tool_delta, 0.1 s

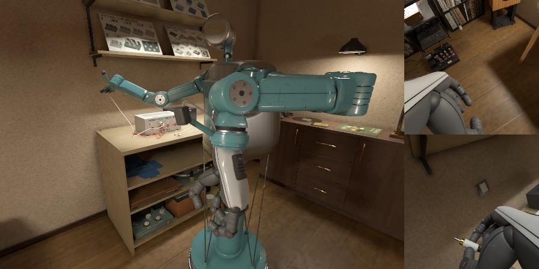R -653 123 1351, -88 43 18, 20 1 98, 2, tips 17 34 106, 19 56 108, 7 45 63. L 3 247 302, -50 84 20, -57 -50 65, 13, tips 17 -27 106, 17 -66 108, 6 -44 74. Base. Camera 1276, 0 29 96, 100 -1 0

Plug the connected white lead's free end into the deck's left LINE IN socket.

R480509486502492504498t501506498i501493496m500500500 L500500500500500500499t500500500i500500500m500500499 B500500500
